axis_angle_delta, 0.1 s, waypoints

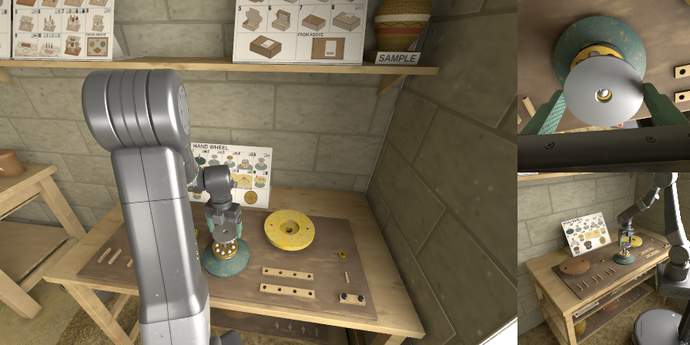R 414 -217 152, 0 0 -100, -72 -69 0, 90. Base. Camera -92 -47 730, 72 -44 -54, -52 -85 0

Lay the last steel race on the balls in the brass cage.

position: 0.3 0.7 0.1; rotation: -0.06 0.17 0.98 0.6; gripper: 8.1
base: 0.0 0.0 0.1
